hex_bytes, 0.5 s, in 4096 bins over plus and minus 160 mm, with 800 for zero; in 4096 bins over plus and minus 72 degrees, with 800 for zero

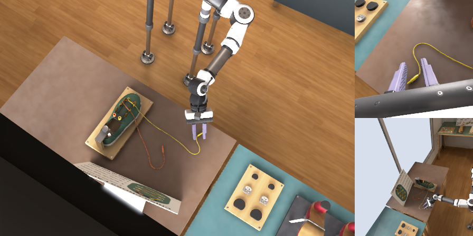R 221 1665 539, 9 69 -72, -99 1 -12, 30. Base. Camera 1699, 7 93 35, 100 -8 0

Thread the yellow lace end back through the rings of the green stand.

7E37E97E86F17F590EB98800800800
